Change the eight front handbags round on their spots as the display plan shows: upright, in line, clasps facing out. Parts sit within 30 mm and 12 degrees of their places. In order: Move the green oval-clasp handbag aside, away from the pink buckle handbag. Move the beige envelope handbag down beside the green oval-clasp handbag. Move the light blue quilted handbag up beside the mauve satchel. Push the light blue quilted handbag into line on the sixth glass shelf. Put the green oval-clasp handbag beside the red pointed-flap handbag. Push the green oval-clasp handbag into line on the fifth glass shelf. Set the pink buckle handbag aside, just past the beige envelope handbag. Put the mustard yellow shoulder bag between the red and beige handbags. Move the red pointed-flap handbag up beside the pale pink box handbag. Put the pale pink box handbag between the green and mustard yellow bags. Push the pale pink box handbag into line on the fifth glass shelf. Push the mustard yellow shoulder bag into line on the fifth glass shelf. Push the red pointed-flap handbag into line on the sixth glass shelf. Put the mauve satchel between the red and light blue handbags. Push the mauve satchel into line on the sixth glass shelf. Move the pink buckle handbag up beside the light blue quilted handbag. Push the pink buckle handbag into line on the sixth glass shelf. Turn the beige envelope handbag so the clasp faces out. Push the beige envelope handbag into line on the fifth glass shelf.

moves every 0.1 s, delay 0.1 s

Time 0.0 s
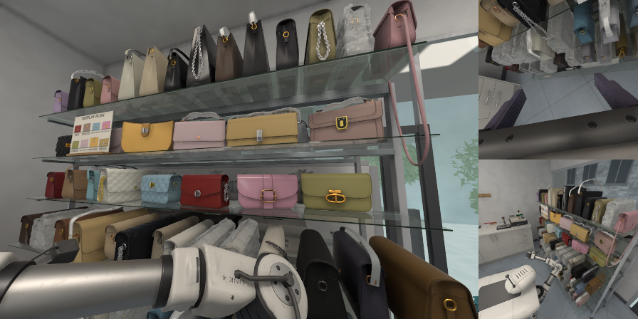C494 R417561325477565572593537495110e509545322 E526494

hold
R500499500
R500496500e500496500
R500492500e500491500
R500487500e500487500
R500484500e500483500
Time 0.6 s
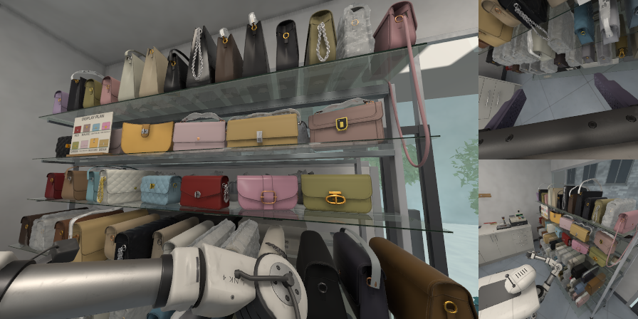C494 R417561325477565572593538495110e509544322 E526494

R500480500e500480500
R500476500e500478500
R500473500e500477499
R500474500e500477499
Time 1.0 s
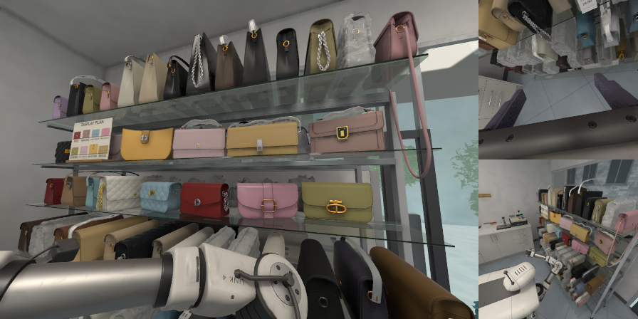C494 R417560326477565572593538495110e509545322 E526494

R500478500e500478499
R500480500e500479500
R500479500e500479500
R500480500e500479500
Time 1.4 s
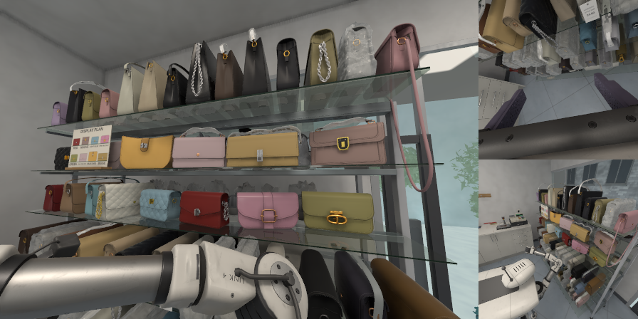C494 R417559326478565572593537495110e509543322 E526494

R500479500e500479500
R500480500e500479500
R500478500e500479500
R500479500e500479500
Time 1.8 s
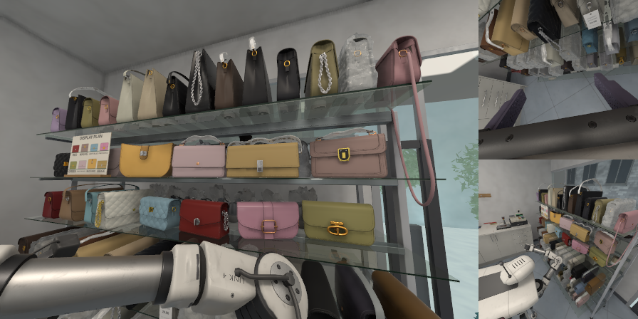C494 R417559326477565572593538495110e509544322 E526494

R500479500e500479500
R500479500e500479500
R500479500e500479500
R500479500e500479500
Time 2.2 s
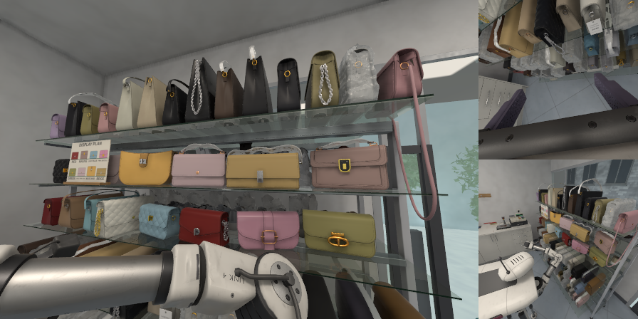C494 R417559326477565572593538495110e509543322 E526494

R500480500e500479500
R500479500e500479500
R500480500e500479500
R500479500e500479500
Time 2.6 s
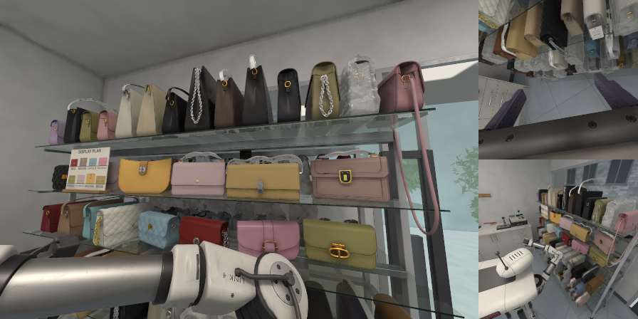C494 R417559326477565572593538495110e509543322 E526494

R500480500e500479500
R500479500e500479500
R500479500e500479500
R500478500e500479500
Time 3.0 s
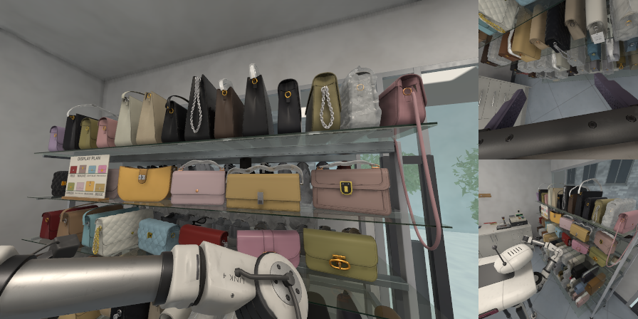C494 R417559326477565572593538495110e509543322 E526494

R500479500e500479500
R500480500e500479500
R500480500e500479500
R500479500e500479500
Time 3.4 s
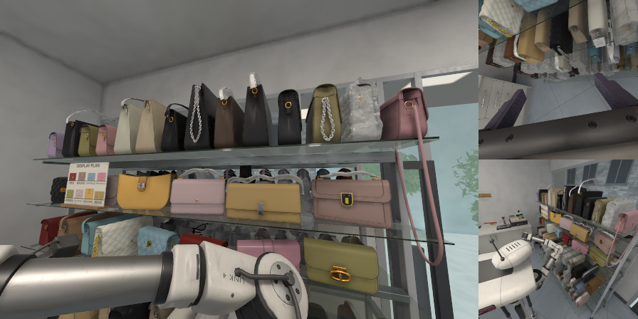C494 R417559326477565572593538495110e509544322 E526494

R500479500e500479500
R500481500e500480501
R500484500e500481502
R500488500e500485502
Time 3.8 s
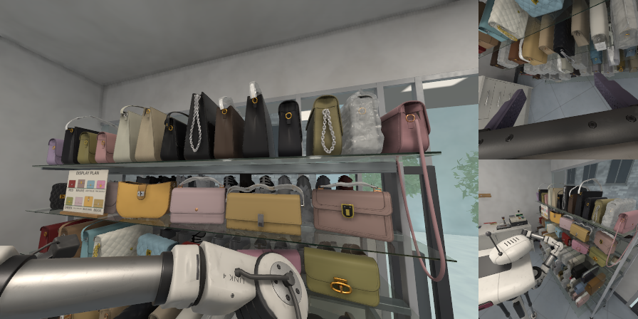C494 R417560326477565572593538495110e509544322 E526494

R500492500e500490501
hold
hold
hold
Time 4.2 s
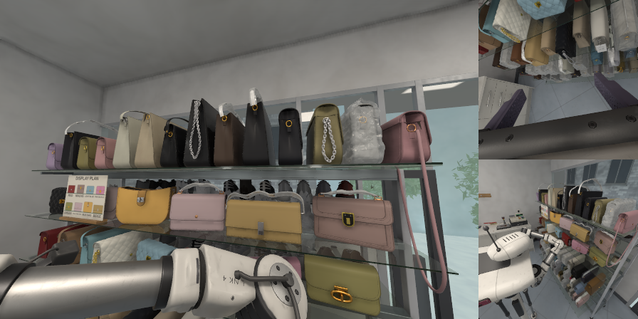C494 R417561325477565573593538495110e509545322 E526494

hold
hold
Re494509506
Re487519513
Re483524515
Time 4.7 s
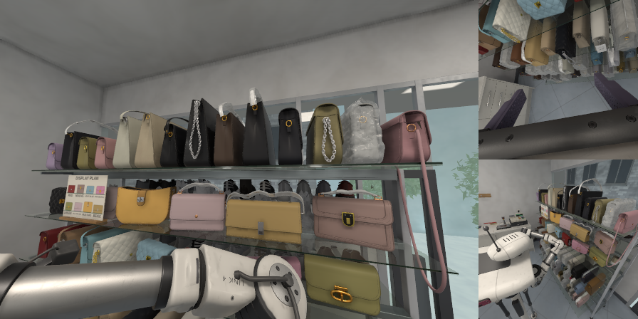C494 R417561326477565572593537495110e507549325 E526494

Re484521512
hold
hold
hold
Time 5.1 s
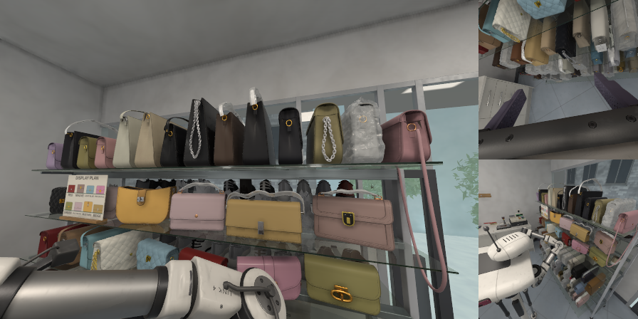C494 R417561325477565572593538495110e503554328 E526494

hold
R519504515505500494500e526491495
R538509529509500488500e546491493
R550511532510498485500e552500495
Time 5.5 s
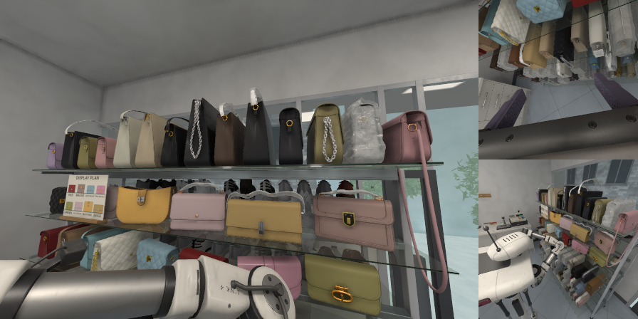C494 R425562331483562577595530497110e513552326 E526494

R551512528508497484500e549509497
R552512523505496484500e550513495
R553512517503494484500e556509487
R555513512500492485500e561508479
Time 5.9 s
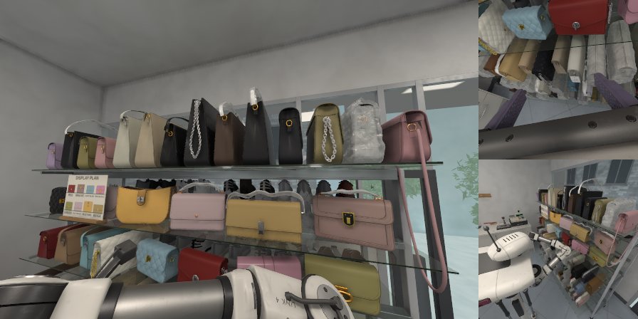C494 R446568341491558581600507506110e535556324 E526494

R555513507497491486500e562514477
R555514503495489489500e564519470
R554514500494487491500e566521461
R554514496494486493500e564530457
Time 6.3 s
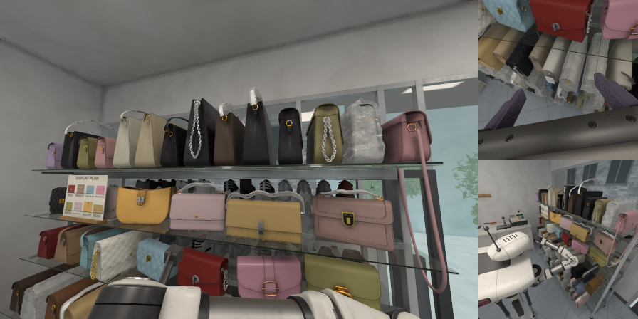C494 R469574343489564576597491522110e562564311 E526494

R554514494494485496500
R553513493494484499500
R552513492496483501500
R552512490498484504500
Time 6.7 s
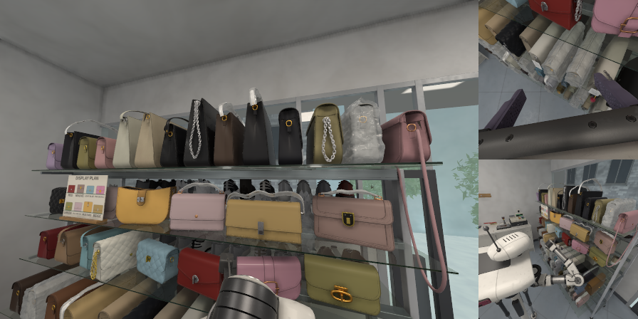C494 R491579341474570566589492544110e583588295 E526494

R551511489501485506500e520579461
R552509490504487508500e509581462
R552508491506489510500
R552506491509492512500
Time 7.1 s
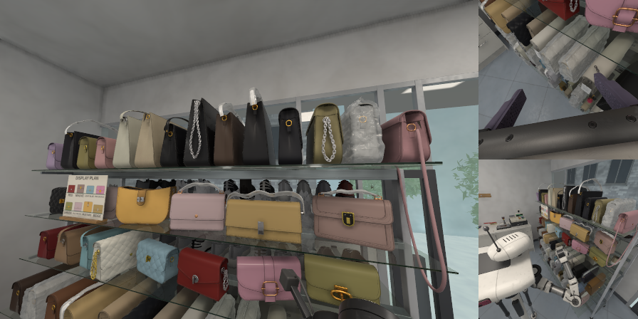C494 R513583336453562562579499561110e588621278 E526494

R553505492511495512500
R555503493512499511500
R555501493513503511500
R556500494514506510500
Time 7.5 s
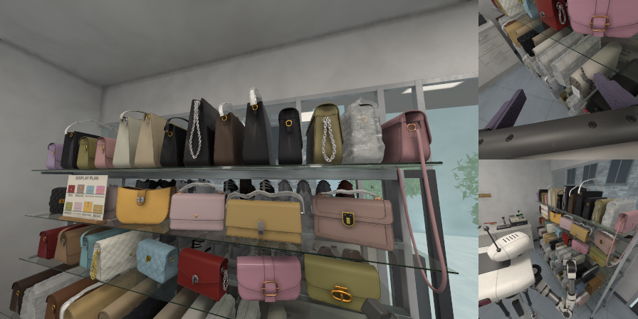C494 R535584333441541570577502564110e581646264 E526494

R557501494514508509500
R557501494513511507500
R557502494512513506500
R558502493511514505500
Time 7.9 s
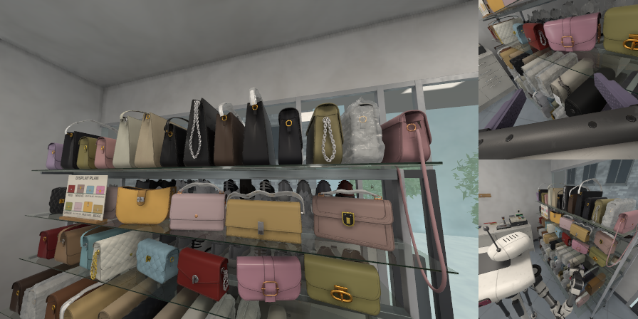C494 R556584331447522582584500554110e574656257 E526494

R559504491510515505500
R559505490508516504500
R559506489507517503500
R559507488506518502500
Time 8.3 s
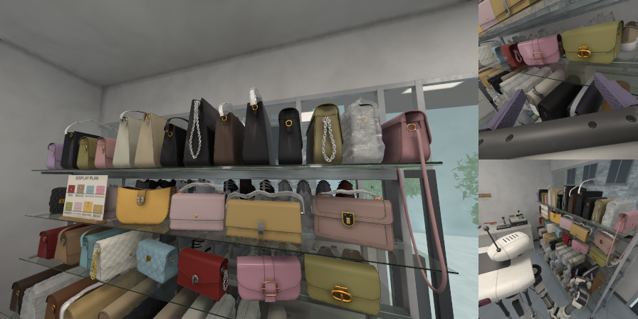C494 R584586327468505595595500532110e567664251 E526494

R555508487505517501500
R534505491503511500500
R512502497
hold
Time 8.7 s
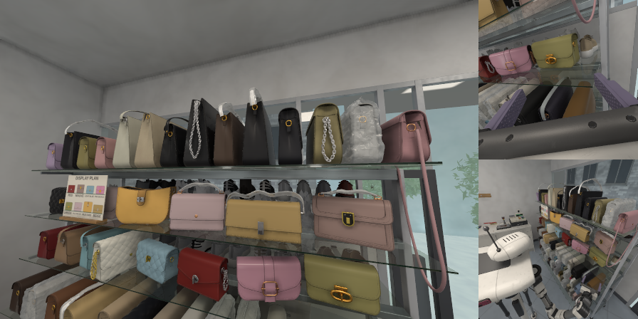C494 R600588323484500599599499516110e565666248 E526494

R499500501
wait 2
E501509
E505532
E510561
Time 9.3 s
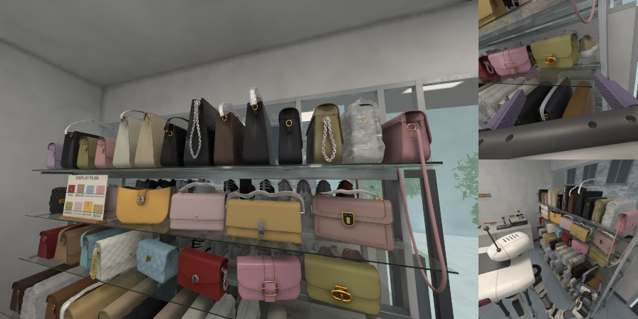C495 R600588323484500599599499516110e565666248 E526495

E514582
E514582
E510560
hold
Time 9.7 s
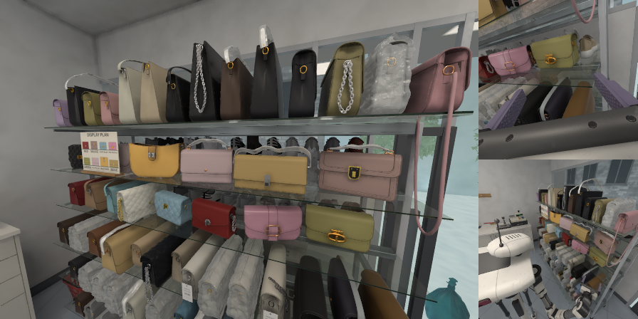C513 R604582317489500599599499511110e566660243 E529513

hold
hold
hold
hold
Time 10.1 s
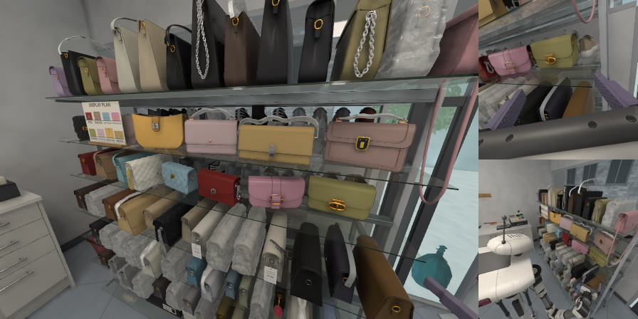C517 R605581316490500600599499510110e566659243 E530517

hold
E499500
E485500
E458500
E426500
E403500
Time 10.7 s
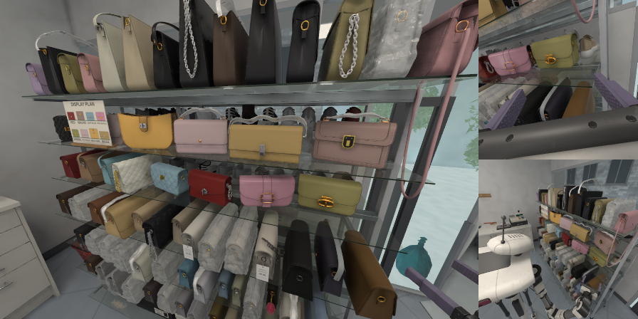C517 R593581329477500597597499523110e564659251 E522517

E401500
E421500
hold
hold
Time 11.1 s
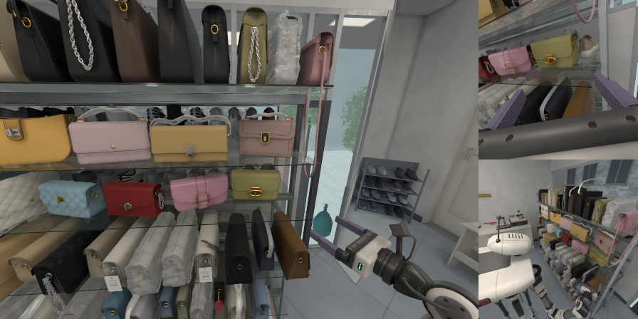C517 R553581356444500583583499556110e553659273 E501517

hold
hold
hold
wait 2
B497501503
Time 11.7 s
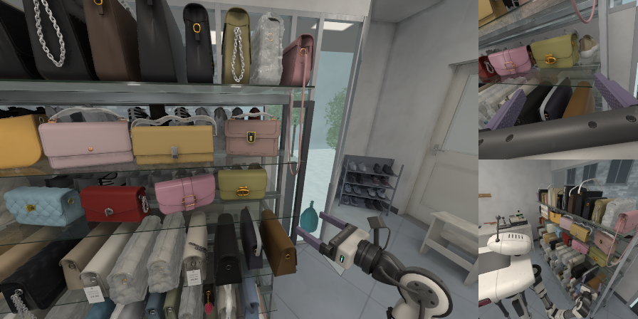C517 R549581357442500582582499558110e552659274 E500517

B485504513
B469507527
B456510538
B453511541
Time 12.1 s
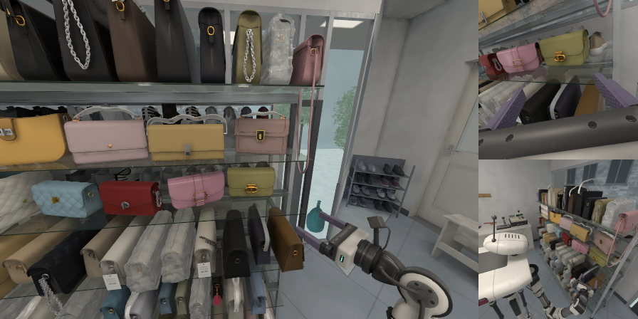C517 R549581357442500582582499558110e552659274 E500517

B458510536
B472506524
B489502510
hold
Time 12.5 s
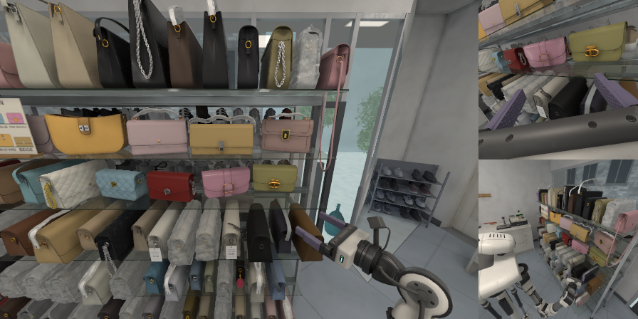C517 R549580358442500582582499558110e552659276 E500517

hold
hold
hold
hold
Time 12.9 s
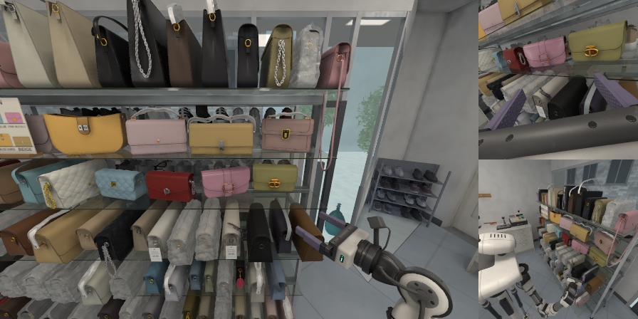C517 R549581357442500582582499558110e552659275 E500517

hold
R504500522500502500500
R508500544500504500500
R510502556500505500500
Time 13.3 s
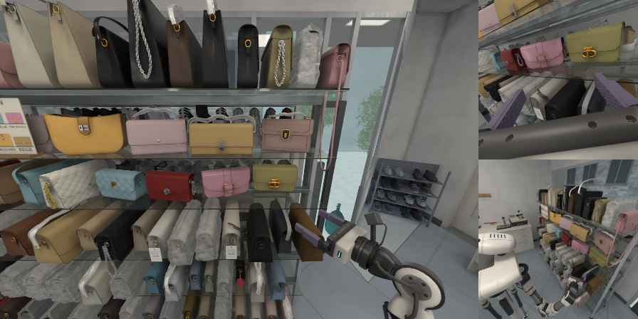C517 R551580366444500583583499556110e552657278 E500517

R511502556500506500500
R511501555500506500500
R511501555500506500500
R511502556500506500500
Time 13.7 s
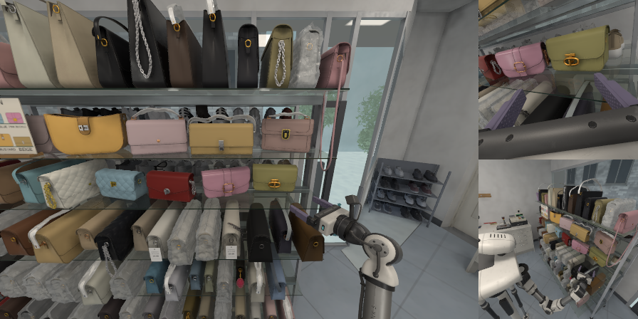C517 R555581389451500587587499549110e554650287 E500517

R511502556500507500500
R511501555500507500500
R510501551500506501500
R506501533
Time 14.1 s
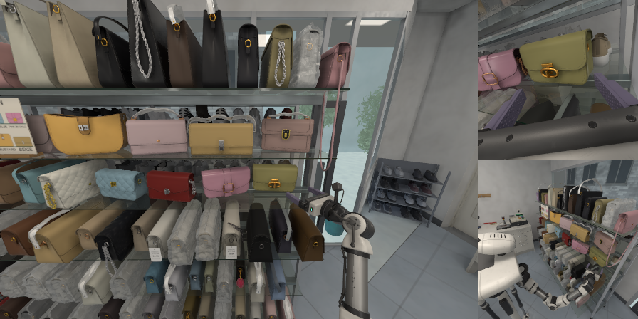C517 R559581412458500591591500542110e554642297 E500517

R503500513500502500500
hold
hold
R497499512
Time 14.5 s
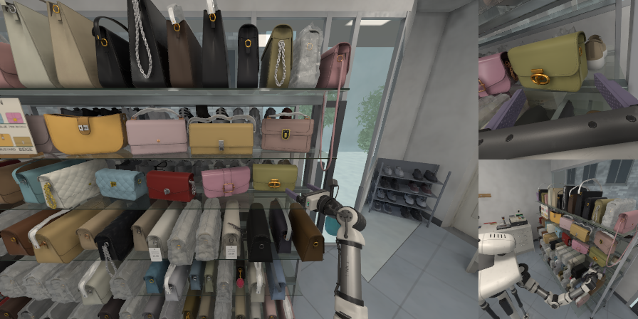C517 R560581415459500591591500541110e554641299 E500517

R495498523
R492498526
R492499523
R490499520
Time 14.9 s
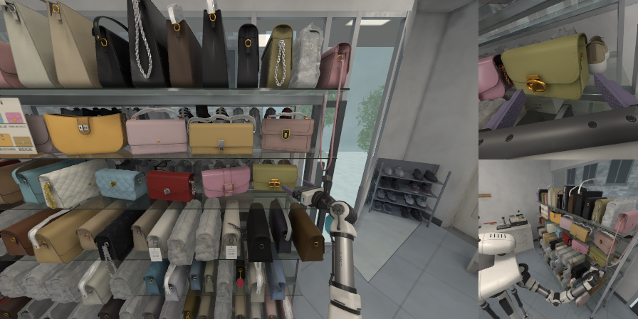C517 R557580424459500591591500541110e553636304 E500517

R490500518
R489500517
R490500515
R493500508
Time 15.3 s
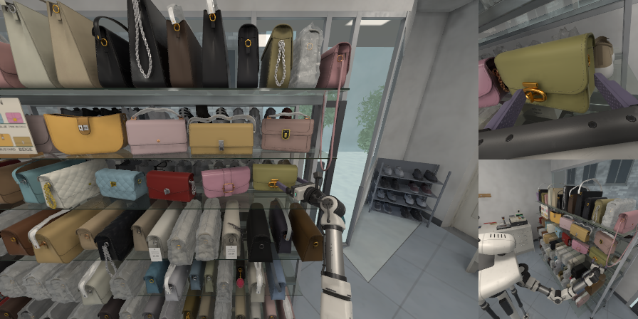C517 R552580432459500591591500541110e551633308 E500517

R495500500
R492500491501499500500e496509497
R487500484e495514494
R483500481500498500500
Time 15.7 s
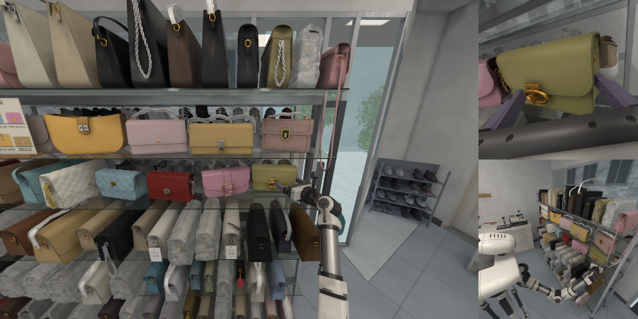C517 R549580429459499591591500541110e550637307 E500517

R481499480500496500500
R481500481500495500500
R479500482500494500500
R478500482500493500500
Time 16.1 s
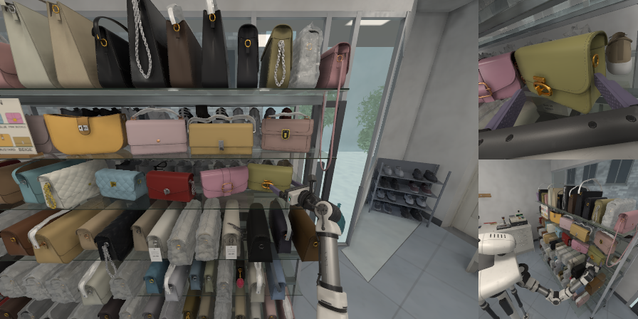C517 R541580421454499589589500546110e549642303 E500517

R481500482500492500500
R498500481500493500500
R515499483500494500500
R524497496502495501500
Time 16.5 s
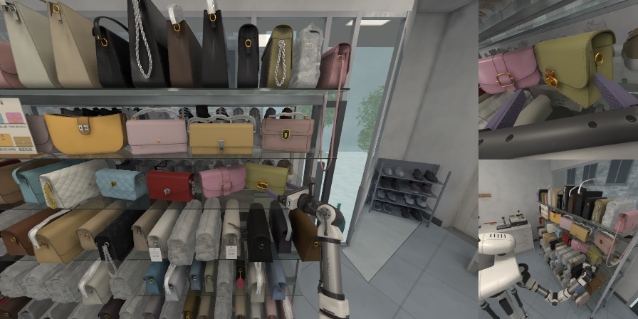C517 R540580413445499584584500555110e550643300 E500517

R524496512503494502500
R520495522504493503500
R518495523504494503500
R511496515
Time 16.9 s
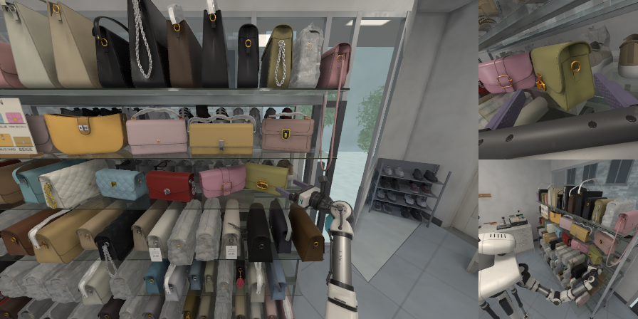C517 R548579419439494579579500561110e552637304 E500517

hold
hold
hold
hold
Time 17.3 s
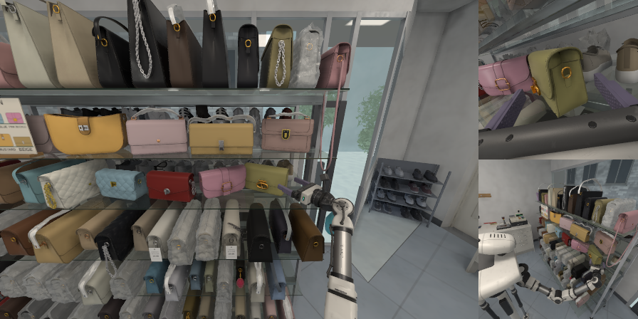C517 R550578421438492578578500562110e553633307 E500517

hold
R500501501
hold
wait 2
R493500513500498500500
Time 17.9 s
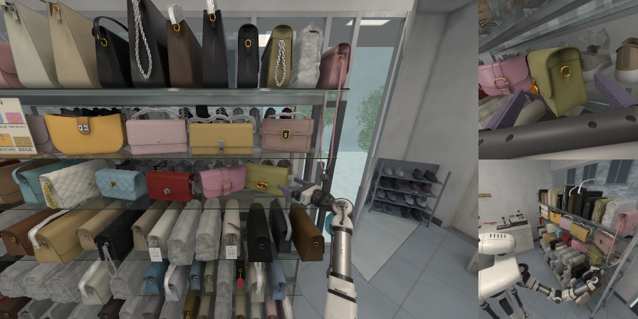C517 R550578421438492578578500562110e553633307 E500517

R486500525500496500500
R479500527
R477500518
R475500501
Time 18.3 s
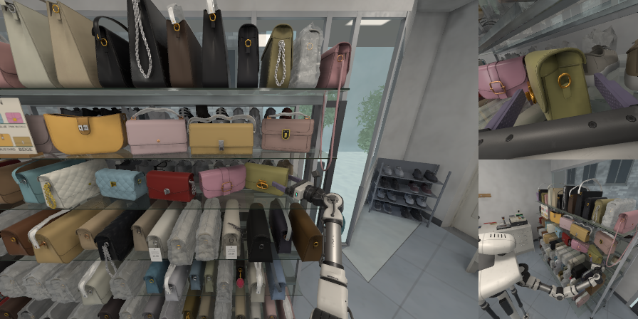C517 R542578431435492576576500565110e550628313 E500517

R475500486
R475500479e493525489
R471500481e492522491
R468500491e490515497
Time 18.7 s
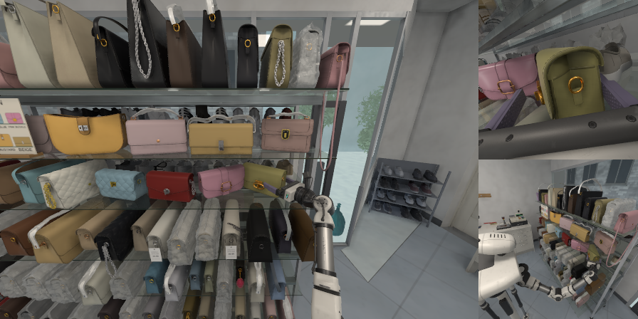C517 R532578424436492576576500564110e547637309 E500517

R469500501
R480500510
R492501516
R499500519
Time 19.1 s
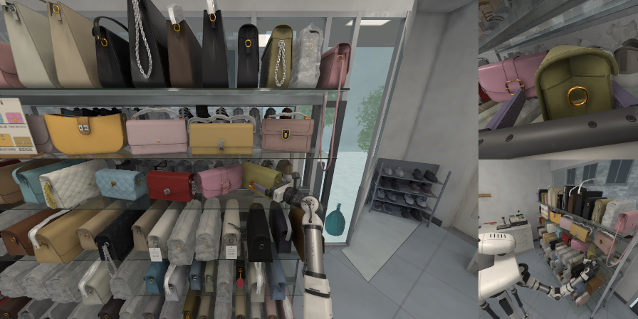C517 R523578427435493576576500565110e544637311 E500517

R501500517
R501500511
hold
hold
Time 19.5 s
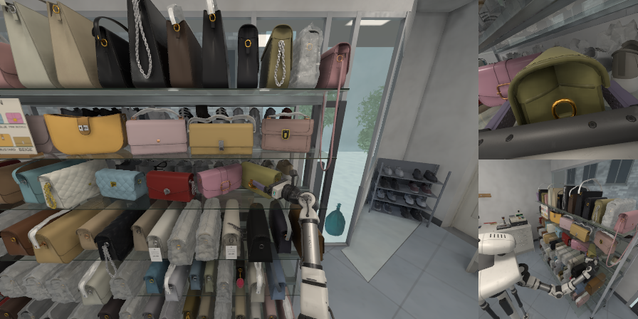C517 R523578431435492576576500565110e543634314 E500517

R500500500500500500460
R500500500500500500460
R500500500500500500460
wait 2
R500500500500500500460
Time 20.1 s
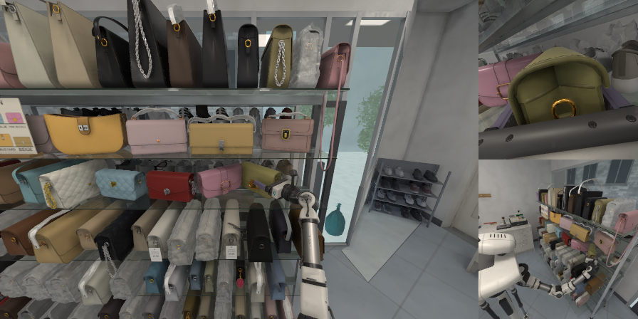C517 R523578431435492576576500565081e543634314 E500517

R500500500500500500460
R499501500499500500490
R499499500499500500490
R500491500500500500490
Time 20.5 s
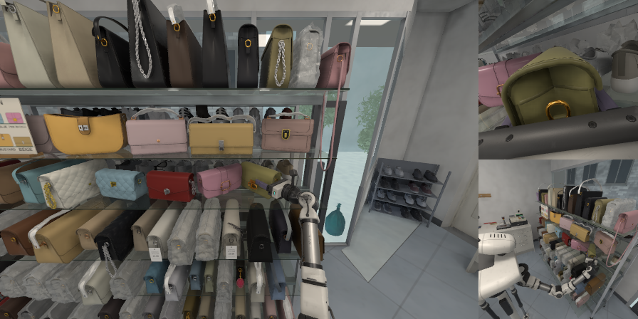C517 R523578431435493576576500565075e543634314 E500517

R500481500
R500473500
R500474499
R500483499
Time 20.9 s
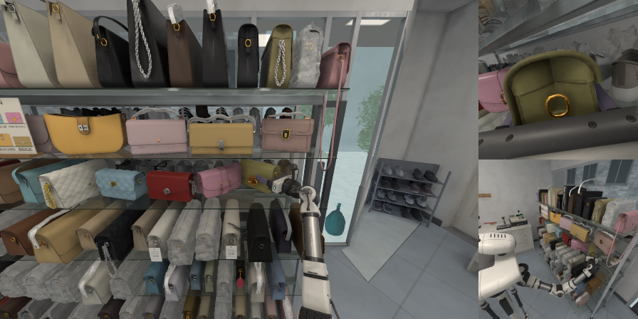C517 R523571432435494576576500565075e545630315 E500517

hold
R499497500
hold
R501497497
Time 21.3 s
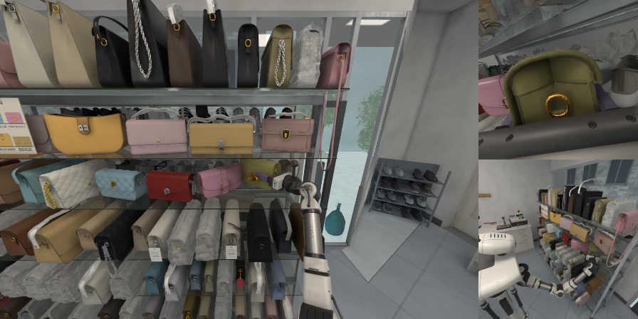C517 R523568432435493576576500565075e545628316 E500517

R509497484504500503500
R517496470506499506500
R517496458506497506500
R512496452504496504500e503526479
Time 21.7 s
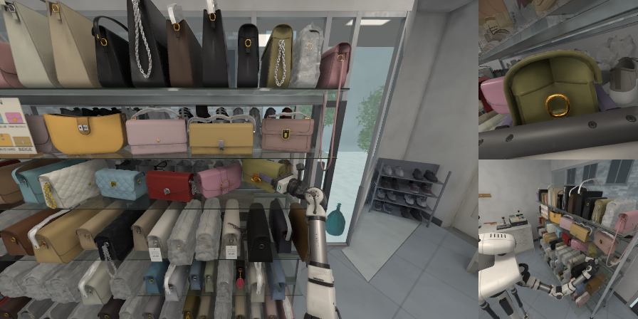C517 R528567421435486574575500566075e547635310 E500517

R506497449502496502500e503524478
R503498447502495501500e504521478
R502498446501494500500e504519478
R501499447501494500500
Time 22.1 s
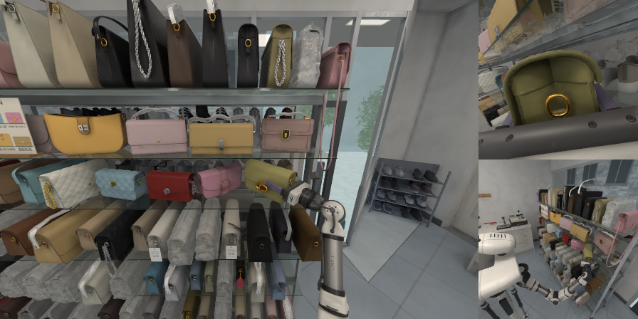C517 R530567402431484570571500570075e548642303 E500517

R501498447501494501500
R501498447501494501500
R502498447501494501500
R505499448501495500500
